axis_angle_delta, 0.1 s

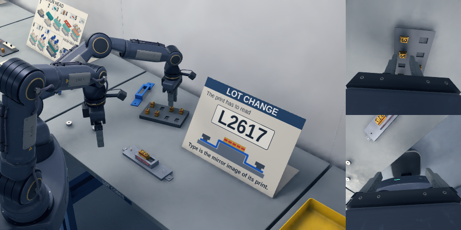R 309 12 229, 0 0 -100, 0 -100 0, 110. L 638 376 71, 0 0 -100, -56 -83 0, 31. Base. Camera 305 -1191 1150, 17 79 -58, 98 -21 0

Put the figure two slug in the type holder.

right position: 0.0 0.0 0.0
left position: 0.0 0.1 -0.9
base: 0.0 0.0 0.0
